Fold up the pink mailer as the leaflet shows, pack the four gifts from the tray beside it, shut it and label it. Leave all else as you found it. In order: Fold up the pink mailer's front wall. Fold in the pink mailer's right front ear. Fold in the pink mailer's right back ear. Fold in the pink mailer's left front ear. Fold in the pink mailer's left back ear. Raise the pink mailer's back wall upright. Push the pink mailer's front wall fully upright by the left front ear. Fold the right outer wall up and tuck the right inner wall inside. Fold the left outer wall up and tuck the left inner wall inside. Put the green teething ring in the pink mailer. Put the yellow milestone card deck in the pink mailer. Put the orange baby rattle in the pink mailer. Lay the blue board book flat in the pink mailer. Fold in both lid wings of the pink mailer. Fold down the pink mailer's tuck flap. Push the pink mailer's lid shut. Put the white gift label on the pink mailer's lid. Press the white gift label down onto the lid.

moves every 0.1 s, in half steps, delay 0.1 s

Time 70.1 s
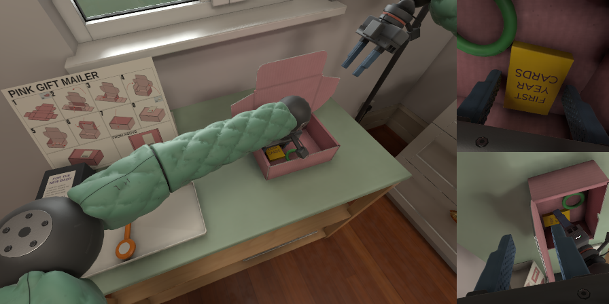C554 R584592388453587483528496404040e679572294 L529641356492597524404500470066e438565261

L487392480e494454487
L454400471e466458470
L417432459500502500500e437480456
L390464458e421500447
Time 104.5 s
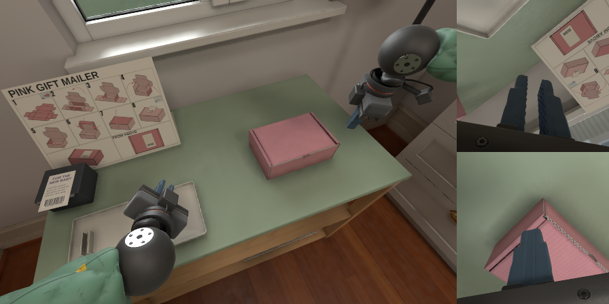C554 R580609349496600508471506404000e693549282 L451611307483553583431433528014e382532174

L392504478506522523500e447610391
L390506475506520523506e457616392
L383504472506520523500e469616388
L385502471506520520506e482618397
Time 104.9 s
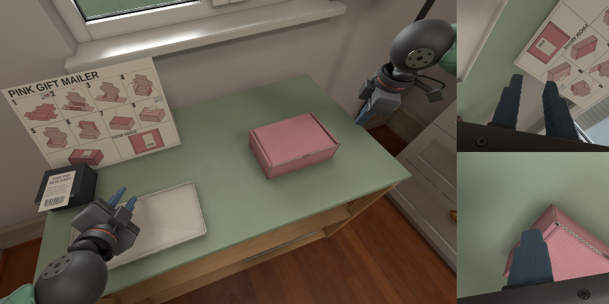C554 R584608350497600508463506407000e695549280 L428613302489547588450421536024e371556148

R504498499 L382502471506520520500e492620405
L385504471504520521505e499600419
L390504472504518521500e506576433
Re490502507 L393502473506518520506e509548448
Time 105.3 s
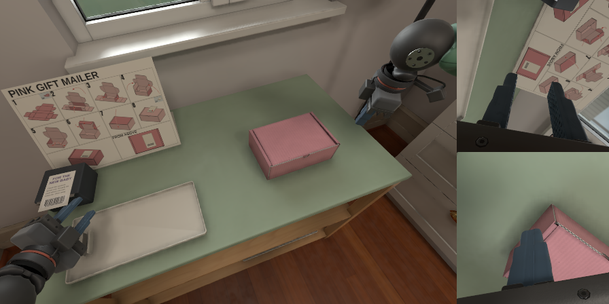C554 R585608350497600508464506407000e695549280 L402615296496543590468414540035e370582125

L400506480506518520500
L392518483504518521500
L407524494504514517500
L455530518504508509500
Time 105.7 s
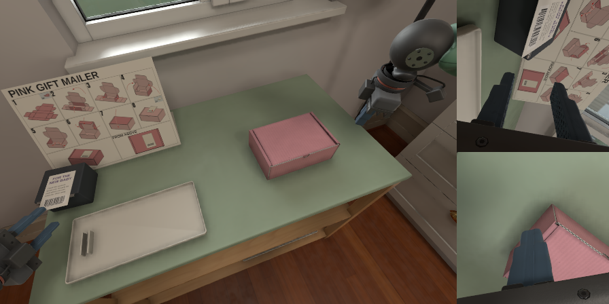C554 R585608350497600508464506407000e695549280 L380618291502540592485410540041e372591114

L489536531
L506520520
L505504504
hold
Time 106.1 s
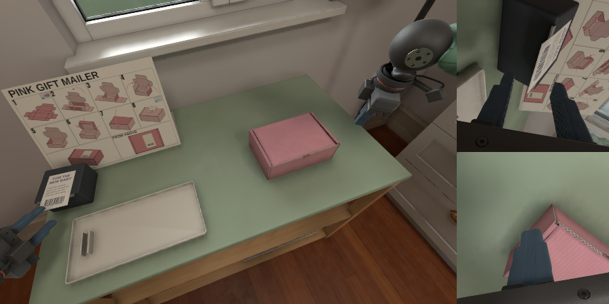C554 R584608350497600508464506407000e695549280 L374625295504539592490409539041e371588119

hold
hold
hold
R503500501 L506494501
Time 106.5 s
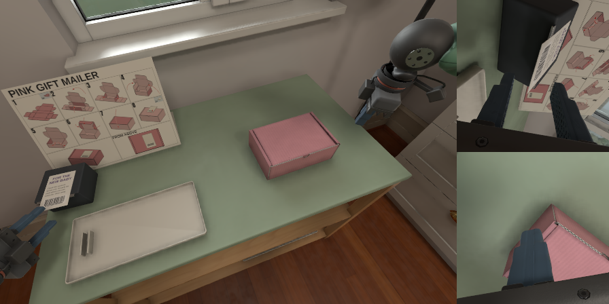C554 R584608350497600508464506407000e695549280 L374625295504539592490408539041e371588119

R501500502
L504494499
hold
hold
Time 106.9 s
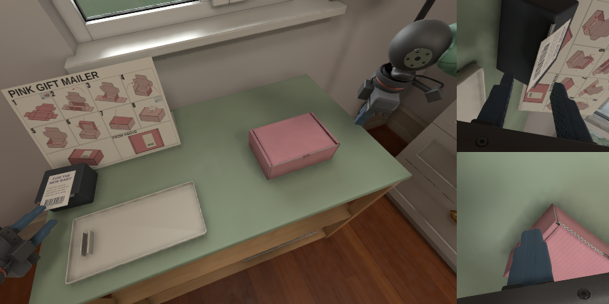C554 R584608350497600508464506407000e695549281 L374624296504539592490409539041e371588119

L499496513500500500497
L496498527
L495498532
L496498529
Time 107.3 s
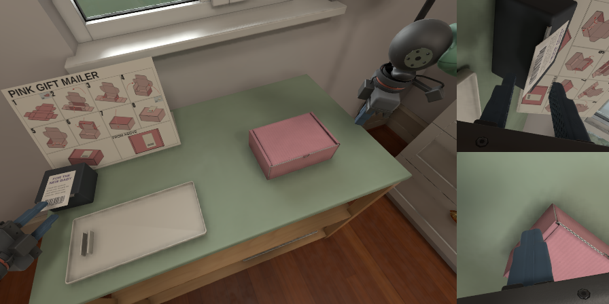C554 R584608350497600508464506407000e695549281 L374625300504539592490409539038e370586122

Re490500507 L494496523498500501500e495488539
R502496496 L497494517498500501463e497492531
L500498507500500500500
hold
